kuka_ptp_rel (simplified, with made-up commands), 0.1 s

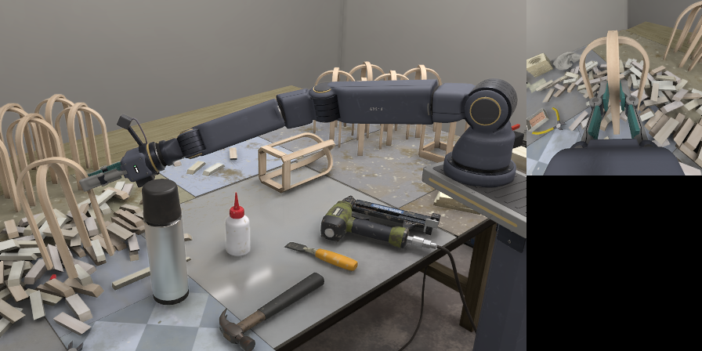R joints -30 96 78 49 31 -11 71, 529 668 235, 33 89 -31, 92 -38 -9, 16. Camera -546 820 736, 80 -42 -44, -47 -88 -1

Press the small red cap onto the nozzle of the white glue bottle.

PTP_REL {A1 2.63, A2 0.15, A3 1.06, A4 3.50, A5 -1.39, A6 -1.55, A7 0.19}
GRIP(0.0)
